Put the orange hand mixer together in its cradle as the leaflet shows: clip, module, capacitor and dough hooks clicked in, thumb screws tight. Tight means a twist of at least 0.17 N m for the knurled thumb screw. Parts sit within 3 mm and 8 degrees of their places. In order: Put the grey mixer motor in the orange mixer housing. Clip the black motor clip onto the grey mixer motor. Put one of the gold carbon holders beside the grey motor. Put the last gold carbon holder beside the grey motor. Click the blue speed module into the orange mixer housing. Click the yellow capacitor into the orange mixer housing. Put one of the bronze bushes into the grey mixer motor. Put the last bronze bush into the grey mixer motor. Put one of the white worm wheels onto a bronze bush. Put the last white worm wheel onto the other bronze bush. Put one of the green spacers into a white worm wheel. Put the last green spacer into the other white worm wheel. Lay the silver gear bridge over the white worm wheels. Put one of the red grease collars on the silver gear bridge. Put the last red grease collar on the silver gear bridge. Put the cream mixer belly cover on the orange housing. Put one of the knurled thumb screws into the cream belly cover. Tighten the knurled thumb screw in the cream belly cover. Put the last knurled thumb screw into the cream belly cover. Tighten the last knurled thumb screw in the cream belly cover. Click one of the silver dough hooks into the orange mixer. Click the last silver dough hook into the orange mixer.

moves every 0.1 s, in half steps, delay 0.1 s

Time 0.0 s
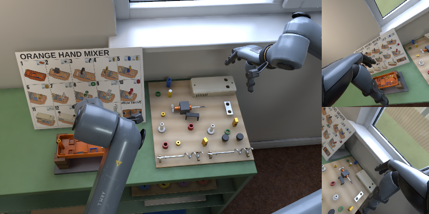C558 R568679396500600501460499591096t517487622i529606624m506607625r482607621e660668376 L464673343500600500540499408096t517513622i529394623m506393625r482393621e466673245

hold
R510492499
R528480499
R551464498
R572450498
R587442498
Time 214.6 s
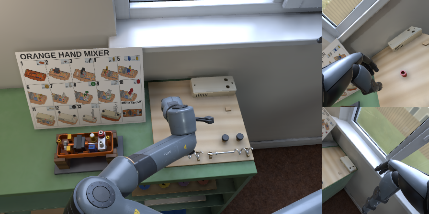C558 R629650394500600501460499592096t517487622i529606623m506607625r482607621e698663346 L520723380499600504521504402031t516477623i526429625m506430624r487460566e472642284

L569540521500474500500
L554538516500478500500
L538534509500486500500
L524528506500494500500
hold
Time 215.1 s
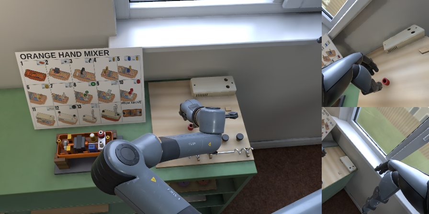C558 R629650394500600501460499592096t517487622i529606623m506607625r482607621e698663346 L536733384498600503540503408031t516477623i526429625m506430624r487460566e481647306

hold
L499500498
hold
L500500500
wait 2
L500516500502498499500e501506504
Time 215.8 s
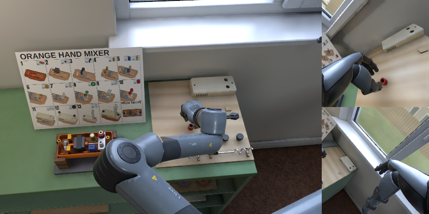C558 R629650394500600501460499592096t517487622i529606623m506607625r482607621e698663346 L536735384498600503540503408031t516477623i526429625m506430624r487460566e482649307

L500532500e504514510
L502536499
L500532500
L500528500
L502524499
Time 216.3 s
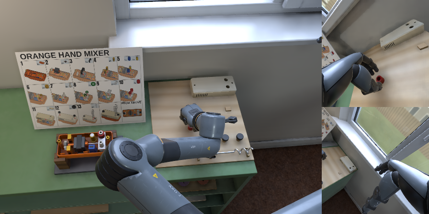C558 R629650394500600501460499592096t517487622i529606623m506607625r482607621e698663346 L536741384498600503541504409031t516477623i526429625m506430624r487460566e483652309

L500514500
hold
L500500500
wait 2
Lt500495500i500505500m500505500
Lt500489500i499511500m500511500
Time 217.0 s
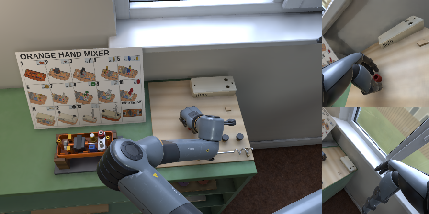C558 R629650394500600501460499592096t517487622i529606623m506607625r482607621e698663346 L537745384499600504540504409031t516477623i526429625m506430624r487460566e483655310

Lt500497500i500501500m500501500
Lt501492498i500503499m500503499r500500498
Lt500498500i500504500m500504500r500500501
Lt500498500i500504500m500504500r500500501
Lt500501500i500499500m500499500
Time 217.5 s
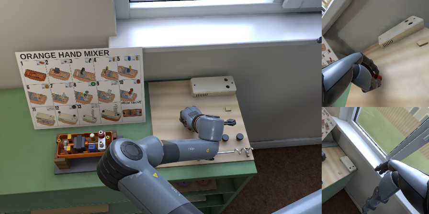C558 R629650394500600501460499592096t517487622i529606623m506607625r482607621e698663346 L537745384499600504540504409015t517469623i525437625m506437625r487460566e483655310

Lt501493498i500501499m500501499r500500498
Lt502486496i500504498m500504498r500500497
Lt502485495i499507498m500507497r500500497
L499490498r500500497
L497470497500498500500t501487496i499509498m500508497r500500497
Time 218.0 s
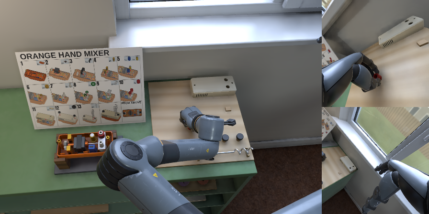C558 R629650394500600501460499592096t517487622i529606623m506607625r482607621e698663346 L537745384499600503540504409012t517466622i525436624m506437624r487460564e483655310

L482458486500490500500r500500497e494468481
L461458468497480500500r500500497
L439460452494472500500
L426460443493468498500r500499497
L419460441492466497500e468470427
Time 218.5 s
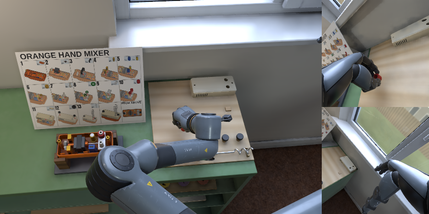C558 R629650394500600501460499592096t517487622i529606623m506607625r482607621e698663346 L527734377499600501555502416012t517466623i525437624m506438624r487460560e479648302

L414460442492464497500e472470423
L411460448492464497500i499507498r500499499e477476422
L405460453492464497500e481480421
L403462460492464497500e486484427
L400462465492462497500e490490434
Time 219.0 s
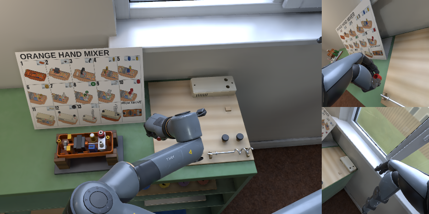C558 R629650394500600501460499592096t517487622i529606623m506607625r482607621e698663346 L503723363503600495579494438012t517466623i525437625m506438624r487458557e471641281

L397464474493464495500e495494443
L394464479493464495500e497494452
L393464482493464495500e498496464
L395464486495464494500e499498474
L403470487496468495500e501498483
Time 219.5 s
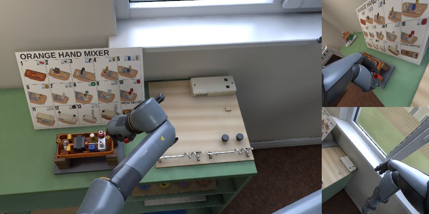C558 R629650394500600501460499592096t517487622i529606623m506607625r482607621e698663346 L476714356511599492594487468012t517466623i525437625m506438624r487458557e470640266

L416478489496472495500
L434488492497478497500
L452500494499488498500
L469504495500494500500
hold
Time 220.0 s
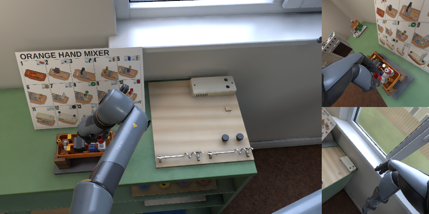C558 R629650394500600501460499592096t517487622i529606623m506607625r482607621e698663346 L457710354516598492598483488012t517466623i525437625m506438624r487458557e470640264

L497502500
hold
hold
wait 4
L501502502
L503504503501500502500
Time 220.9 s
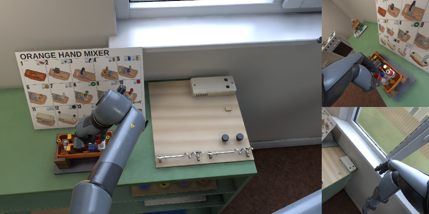C558 R629650394500600501460499592096t517487622i529606623m506607625r482607621e698663346 L457711354516598492598483488012t517466623i525437625m506438624r487458557e469640264

L503506503503500500500
L503506500
L502504499
L500504500
hold
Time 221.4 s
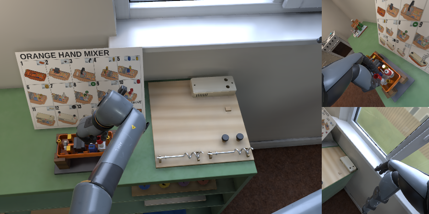C558 R629650394500600501460499592096t517487622i529606623m506607625r482607621e698663346 L457712354516599494598483488012t517466623i525437625m506438624r487458557e469641264

L502502499
hold
L503500497
L503500497
L504500499501500502500
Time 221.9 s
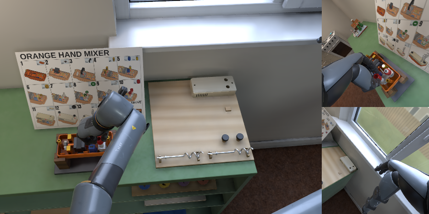C558 R629650394500600501460499592096t517487622i529606623m506607625r482607621e698663346 L457713354516598494598483488012t517466623i525437625m506438624r487458557e469641264

hold
L502502499502500506500i499508497m500506498r500499499
L503502497505500512500
L507502496508500515500
L507502496509500516500
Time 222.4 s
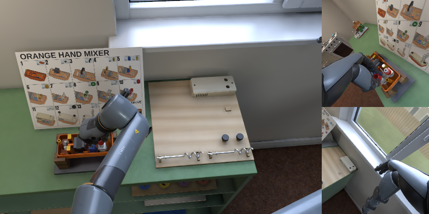C558 R629650394500600501460499592096t517487622i529606623m506607625r482607621e698663346 L458713354511599496599488488012t517466623i525438624m506438624r486457556e469641263

L505502496509500519500
L503504497509500519500
L504506499506500513500
L503508500
L500510500
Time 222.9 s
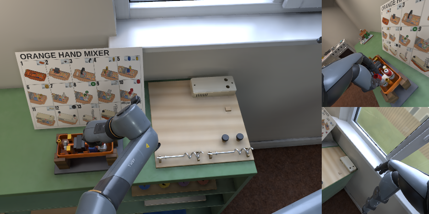C558 R629650394500600501460499592096t517487622i529606623m506607625r482607621e698663346 L459714353496600503599504487012t517466623i525438624m506438624r486457556e469642261

L500510500
L500510500
L500510500
L499510498
L499510498
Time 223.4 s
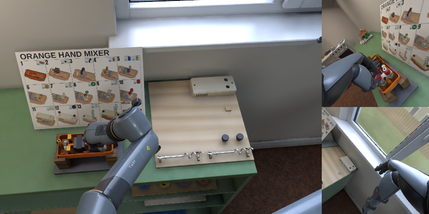C558 R629650394500600501460499592096t517487622i529606623m506607625r482607621e698663346 L459717353496600503599505487012t517466623i525438624m506438624r486457556e468643262

L500510500
L500510500
L500508500
hold
hold
